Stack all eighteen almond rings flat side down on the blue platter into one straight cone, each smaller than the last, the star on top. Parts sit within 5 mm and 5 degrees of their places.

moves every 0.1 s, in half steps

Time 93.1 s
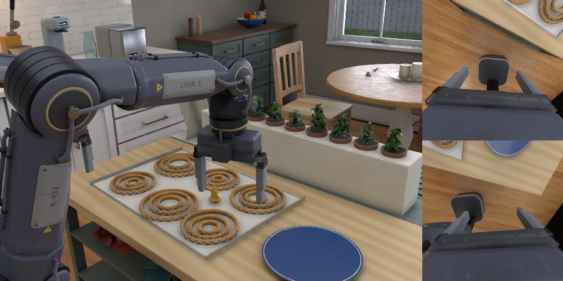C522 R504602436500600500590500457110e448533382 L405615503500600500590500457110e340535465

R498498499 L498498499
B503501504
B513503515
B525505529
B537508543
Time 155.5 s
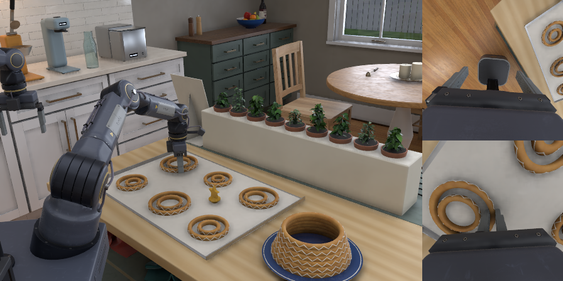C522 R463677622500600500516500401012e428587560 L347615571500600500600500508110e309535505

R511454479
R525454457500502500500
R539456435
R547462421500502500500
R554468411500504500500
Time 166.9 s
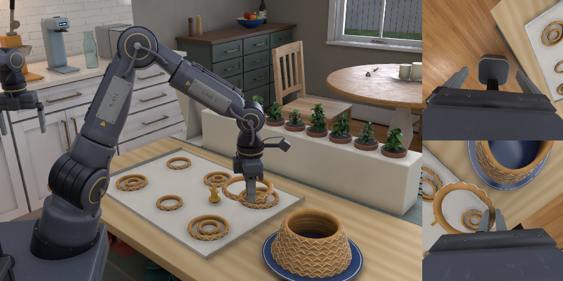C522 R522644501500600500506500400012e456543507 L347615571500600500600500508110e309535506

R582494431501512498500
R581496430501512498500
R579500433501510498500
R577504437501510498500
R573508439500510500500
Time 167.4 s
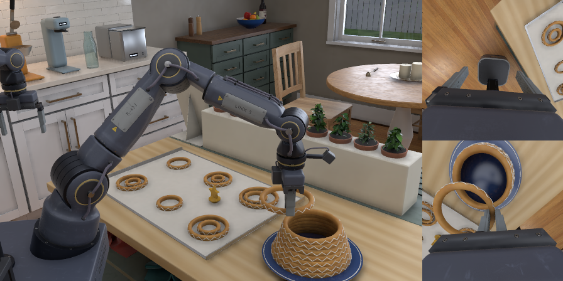C522 R544644484500600500496500400012e475558507 L347615571500600500600500508110e309535506

R560510448500508500500
R548514457501506498500
R531514471499506497500
R518514483
R507510490
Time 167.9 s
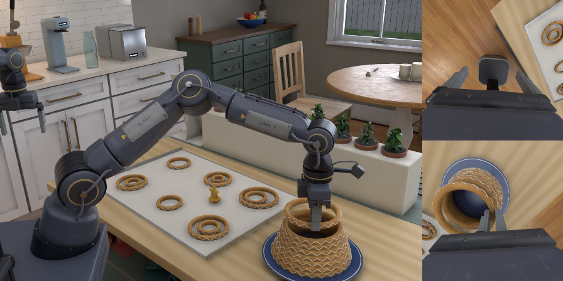C522 R556648474500600500490500400012e486569502 L347615571500600500600500508110e309535506

hold
R498500499
hold
hold
hold
R499510497
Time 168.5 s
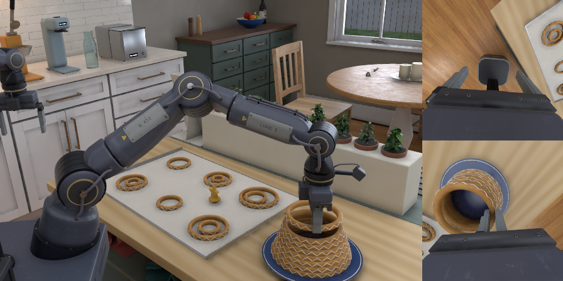C522 R556649474500600500490500400012e486570502 L347615571500600500600500508110e309535506

R499520497
R499522497
R496516498
R496510498
R498504499503500499510
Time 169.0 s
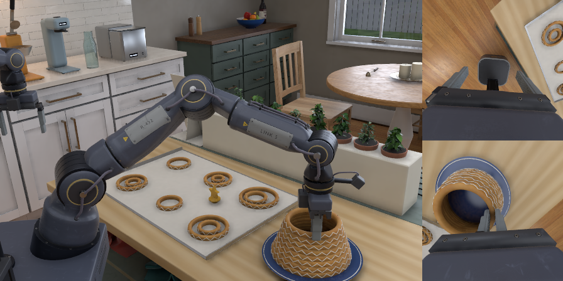C522 R556654474500600500490500400012e487572502 L347615571500600500600500508110e309535506

R499502497
R499498497500500500500
hold
hold
hold
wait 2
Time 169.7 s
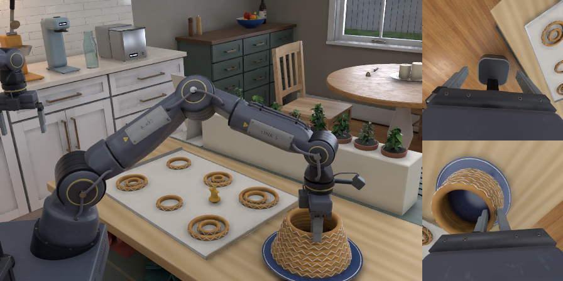C522 R557654474500600500490500400022e487572502 L347615571500600500600500508110e309535506

R497482496
R497466501e493490505
R494452515500496500500e487482511
R489452537500490500500e480476516
R484466564500484500500
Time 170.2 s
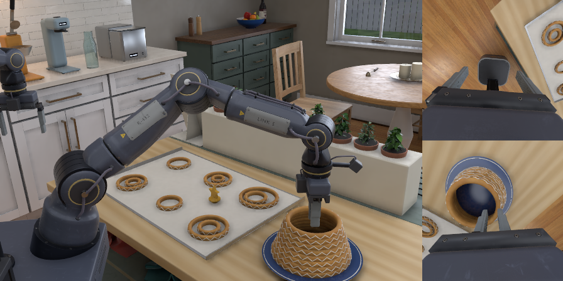C522 R555645479500600500495500400022e484568504 L347615571500600500600500508110e309535506

R481480587500478500500
R480492598500476500500
R479502600500476500500
R478510601500474500500
R477516599502474501500
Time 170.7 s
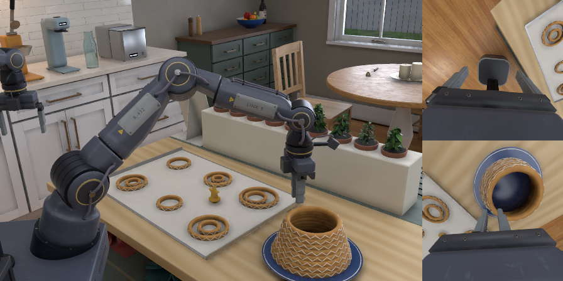C522 R550645506500600500518500402022e476562513 L347615571500600500600500508110e309535506

R477520599502476501500
R479524595500476500500e485512542
R480528598500476500500e485518544
R479530595500476500500e488522539
R479534591500476500500e490524536
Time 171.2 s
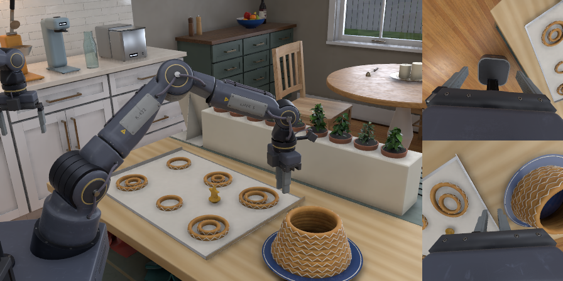C522 R545653533500600499540500408022e472566524 L347615571500600500600500508110e309535506

R481538587501478498500e495530536
R482542581503480499500e497534535
R483546575502482501500
R486546556500486500500
R491544538501490498500
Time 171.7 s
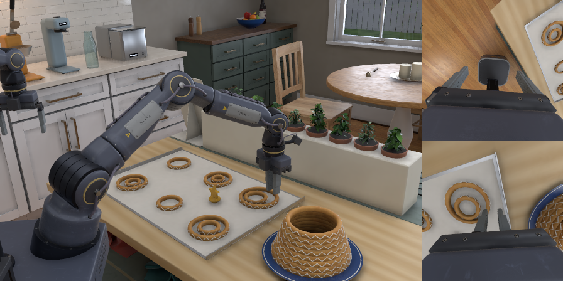C522 R541666552500600500554500416022e471575533 L347615571500600500600500507110e309535506

R495534522501494498500
R495524509
R496514503
R498506499
hold
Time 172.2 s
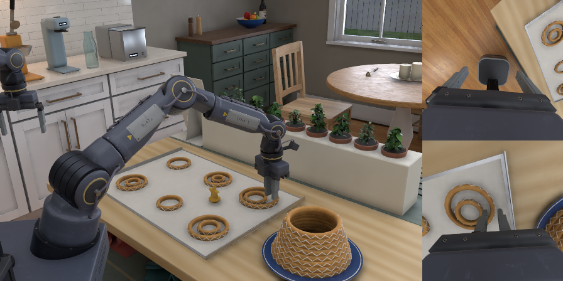C522 R540671555500600500556500417022e472579535 L347615571500600500600500508110e309535506

hold
hold
R498512499
R496528498
R496532498500498500500
R499526497
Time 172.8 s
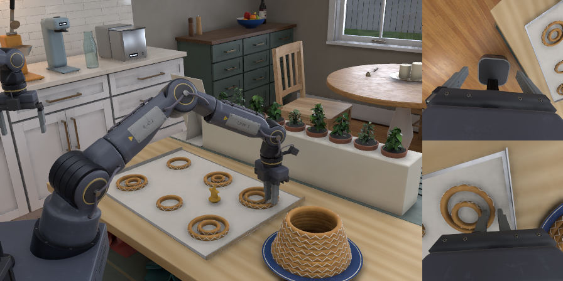C522 R540676555500600500556500417022e473581535 L347615571500600500600500508110e309535506

R499518497
R498512499
hold
hold
R499496497500500500478
hold
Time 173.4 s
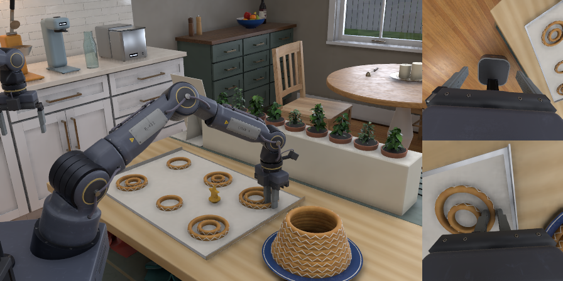C522 R540679555500600500557500418022e474583535 L347615571500600500600500508110e309535506

hold
hold
hold
hold
hold
hold
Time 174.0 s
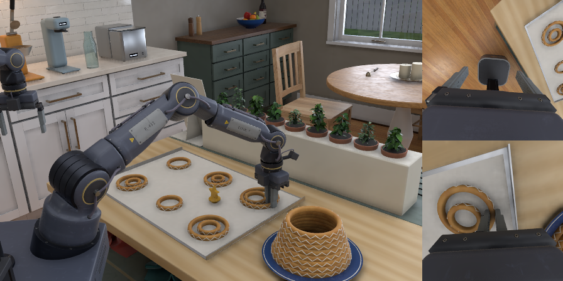C522 R540679555500600500557500418012e474583535 L347615571500600500600500508110e309535506

R498480499
R499462497
R501446489
R504434475502502501500
R511430454502504501500
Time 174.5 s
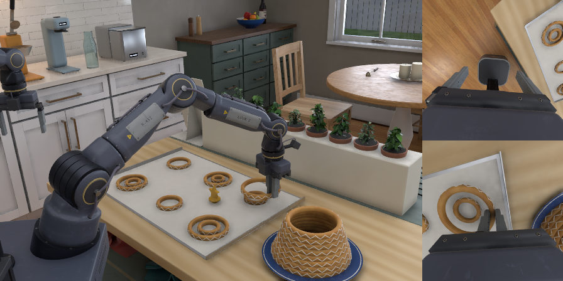C522 R541667551500600500556500417012e472577533 L347615571500600500600500508110e309535506

R518428432500504500500
R522436421500504500500
R524444413500506500500
R527452410500506500500e512482468
R527458408500506500500
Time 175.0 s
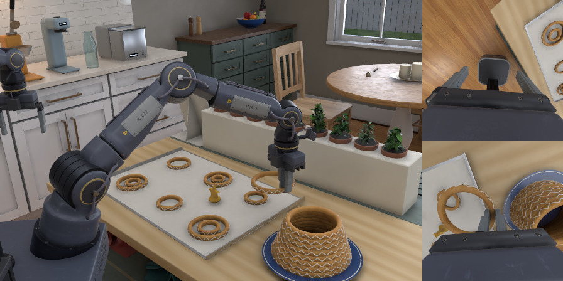C522 R548652529500600500552500415012e474567523 L347615571500600500600500508110e309535506

R528464406500506500500
R528464401500506500500
R528468401500506500500
R528472401500506500500
R527478403500506500500
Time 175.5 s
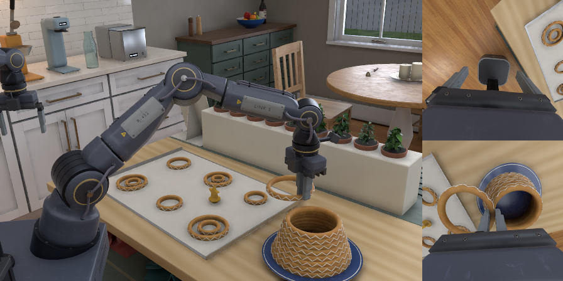C522 R556644503500600500547500412012e480565512 L347615571500600500600500508110e309535506

R529482402500506500500
R528488404500506500500
R525494411500506500500
R521500423500506500500
R517506439501504498500
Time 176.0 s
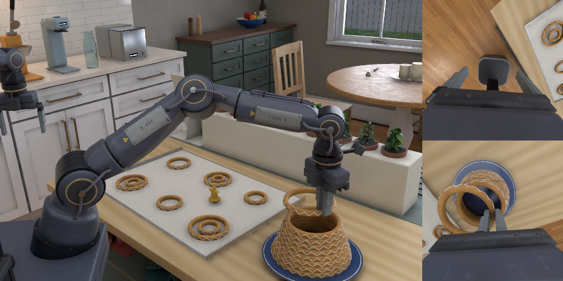C522 R563643480499600500542501409012e488571500 L347615571500600500600500508110e309535506

R512512456
R505512473498502499500
R500510487
R498504495
R498500499
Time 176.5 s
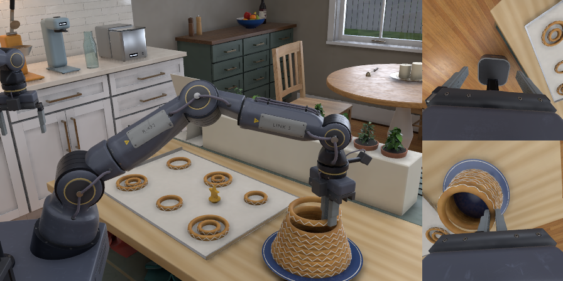C522 R564646476500600500541500409012e490574497 L347615571500600500600500508110e309535506

hold
hold
hold
R498508499
R498518499e506514506
R498520499e506514506
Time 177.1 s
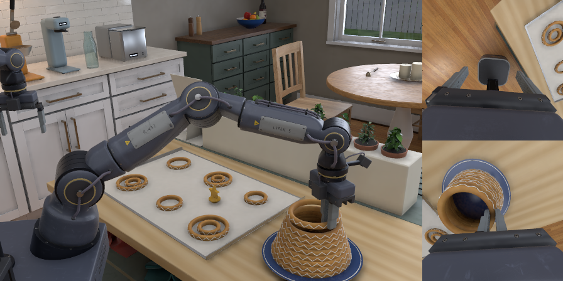C522 R564649476500600499541500409012e490575497 L347615571500600500600500508110e309535506

R497518496e505510503
R496512498
R496506498503500499510
hold
R499498497500500500500
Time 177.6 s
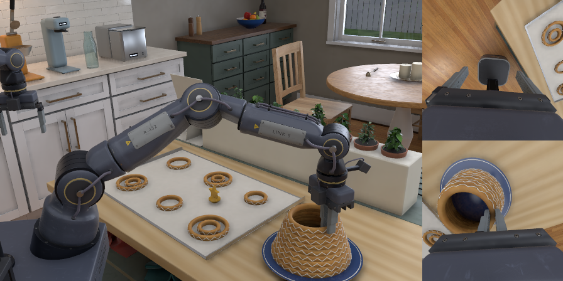C522 R564651476500600500541500409019e491576498 L347615571500600500600500508110e309535506

hold
hold
hold
R498480499
R496464500
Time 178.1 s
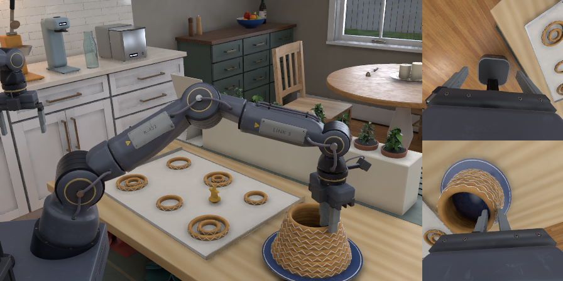C522 R564649476500600500541500409022e491575498 L347615571500600500600500508110e309535506

R481456510
R462456525500500500497
R440468545
R421484560
R414498563
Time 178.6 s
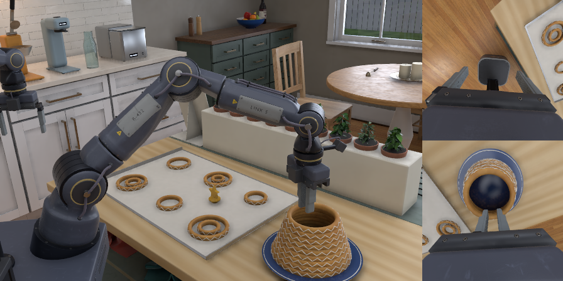C522 R550641487501600500541500409019e479561504 L347615571500600500600500508110e309535506

R412506562
R414512563
R414516563e440458515
R414518563
R415520561
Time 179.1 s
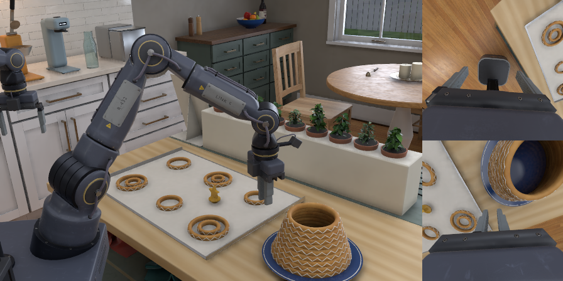C522 R527646505501600500541500409019e462547509 L347615571500600500600500508110e309535506

R415524561
R415528561
R417530562
R418530560
R417534562
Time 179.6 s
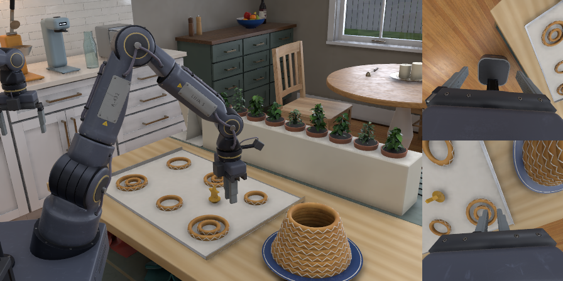C522 R505654522500600500541500409019e451541509 L347615571500600500600500508110e309535506

R418538560
R424540557
R431542549
R444540541e486514543
R456538531e490518540
